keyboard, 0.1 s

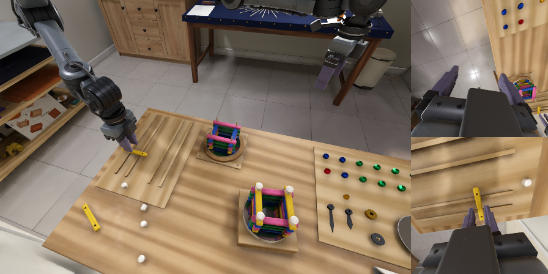R -271 495 396, 0 100 0, -31 0 -95, 23. L 364 336 515, 0 100 0, -71 0 -70, 94. Base. Camera 556, -3 76 65, 100 3 0

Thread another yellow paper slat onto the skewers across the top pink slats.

R> f8
